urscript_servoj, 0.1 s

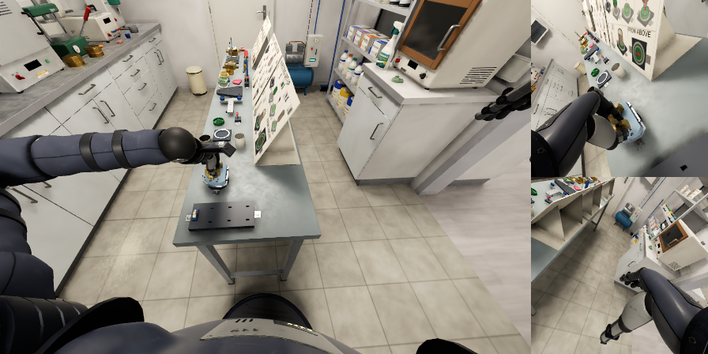R joints 8 104 28 117 -80 83 -147, 417 -375 348, 0 0 -100, 100 0 0, 96, tips 15 -12 123, 21 106 124, 4 106 125, -13 107 122, -28 104 102. L joints 92 59 -99 126 50 -73 78, 501 213 91, 0 0 -100, -100 -6 0, 5, tips 16 -32 124, 16 -60 125, 7 -45 63, -10 -43 56, -22 -42 51. Torso joints 701. Base. Head 6 50. Camera 127 8 528, 64 7 -77, 10 -99 0
servoj([0.1326, 1.8152, 0.4883, 2.0468, -1.3979, 1.4403, -2.5589]) # right
rq_move(0) # right
set_thumb([0.015, -0.012, 0.123]) # right
set_index([0.021, 0.106, 0.124]) # right
set_middle([0.004, 0.106, 0.125]) # right
set_ring([-0.013, 0.107, 0.122]) # right
set_little([-0.028, 0.104, 0.102]) # right
servoj([1.5975, 1.0264, -1.7235, 2.1933, 0.8748, -1.2760, 1.3617]) # left
rq_move(241) # left
set_thumb([0.016, -0.032, 0.124]) # left
set_index([0.016, -0.060, 0.125]) # left
set_middle([0.007, -0.045, 0.063]) # left
set_ring([-0.010, -0.043, 0.056]) # left
set_little([-0.022, -0.042, 0.051]) # left
set_torso([0.701])
set_base([0.000, 0.000, 0.0000])
set_head([0.1048, 0.8717])

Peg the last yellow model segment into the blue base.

servoj([1.5937, 1.0255, -1.7249, 2.1918, 0.8702, -1.2735, 1.3624]) # left
rq_move(255) # left
set_thumb([0.016, -0.042, 0.121]) # left
set_index([0.017, -0.051, 0.122]) # left
set_ring([-0.010, -0.042, 0.056]) # left
set_little([-0.021, -0.041, 0.052]) # left
set_base([0.000, 0.000, -0.0001])
set_head([0.1023, 0.8694])
